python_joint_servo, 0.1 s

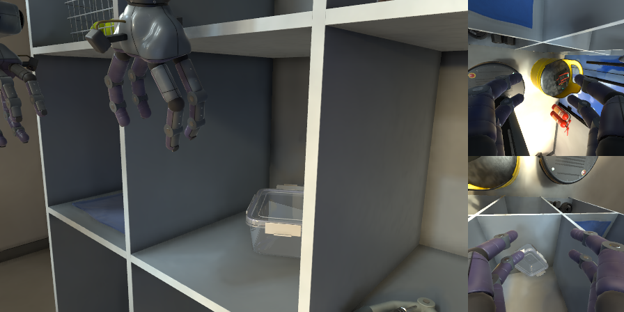R joints -41 44 42 122 -108 88 85, 408 -409 299, 21 24 -95, -9 97 23, 95, tips 22 -61 176, 22 54 176, -22 54 176, -22 -54 176. L joints 36 48 -70 134 -130 64 -9, 311 -86 274, 11 -52 -84, 4 -85 53, 95, tips 22 61 176, 22 -53 176, -22 -53 176, -22 53 176. Torso joints 822. Camera 57 -897 367, 72 66 -20, 68 -74 1
right.servo_j([-0.714, 0.769, 0.725, 2.124, -1.893, 1.528, 1.484])
right.gripper.move(0.095)
right.move_thumb(0.022, -0.061, 0.176)
right.move_index(0.022, 0.054, 0.176)
right.move_middle(-0.022, 0.054, 0.176)
right.move_ring(-0.022, -0.054, 0.176)
left.servo_j([0.625, 0.839, -1.229, 2.333, -2.265, 1.111, -0.158])
left.gripper.move(0.095)
left.move_thumb(0.022, 0.061, 0.176)
left.move_index(0.022, -0.053, 0.176)
left.move_middle(-0.022, -0.053, 0.176)
left.move_ring(-0.022, 0.053, 0.176)
torso.move(0.822)

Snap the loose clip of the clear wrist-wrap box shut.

right.servo_j([-0.713, 0.705, 0.704, 2.083, -1.859, 1.456, 1.381])
right.gripper.move(0.089)
right.move_thumb(0.022, -0.056, 0.176)
right.move_index(0.022, 0.053, 0.176)
right.move_middle(-0.022, 0.053, 0.176)
right.move_ring(-0.022, -0.053, 0.176)
left.servo_j([0.513, 0.855, -1.262, 2.306, -2.368, 0.871, -0.154])
left.gripper.move(0.076)
left.move_thumb(0.022, 0.052, 0.176)
left.move_index(0.022, -0.041, 0.176)
left.move_middle(-0.022, -0.041, 0.176)
left.move_ring(-0.022, 0.041, 0.176)
